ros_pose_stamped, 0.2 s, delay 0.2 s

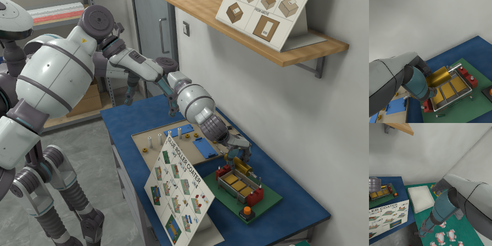R 639 -106 645, 0 0 -100, 100 0 0, 119, tips 21 -14 152, 30 130 154, 6 130 155. L 802 284 149, 0 -2 -100, -56 -83 2, 37, tips 22 -30 153, 30 -86 154, 6 -87 155. Base. Camera 1058 -808 1118, -34 76 -56, 92 38 -6
right_pose: {position: {x: 0.6386, y: -0.1060, z: 0.6451}, orientation: {x: -0.707, y: -0.707, z: 0.000, w: 0.002}}
right_gripper: {position: 0.1190}
right_thumb: {thumb_x: 0.0213, thumb_y: -0.0136, thumb_z: 0.1519}
right_index: {index_x: 0.0300, index_y: 0.1296, index_z: 0.1536}
right_middle: {middle_x: 0.0057, middle_y: 0.1303, middle_z: 0.1545}
left_pose: {position: {x: 0.8019, y: 0.2843, z: 0.1495}, orientation: {x: 0.956, y: -0.294, z: 0.000, w: 0.008}}
left_gripper: {position: 0.0365}
left_thumb: {thumb_x: 0.0225, thumb_y: -0.0296, thumb_z: 0.1528}
left_index: {index_x: 0.0297, index_y: -0.0864, index_z: 0.1543}
left_middle: {middle_x: 0.0061, middle_y: -0.0867, middle_z: 0.1547}
base: {forward: 0.0000, left: 0.0000, turn_left: 0.000}

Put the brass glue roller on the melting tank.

right_pose: {position: {x: 0.6368, y: -0.1058, z: 0.6455}, orientation: {x: -0.707, y: -0.707, z: -0.001, w: 0.003}}
left_pose: {position: {x: 0.8153, y: 0.2638, z: 0.1319}, orientation: {x: 0.964, y: -0.265, z: 0.000, w: 0.005}}
left_gripper: {position: 0.0217}
left_thumb: {thumb_x: 0.0256, thumb_y: -0.0626, thumb_z: 0.1418}
left_index: {index_x: 0.0293, index_y: -0.0642, index_z: 0.1473}
left_middle: {middle_x: 0.0065, middle_y: -0.0737, middle_z: 0.1504}
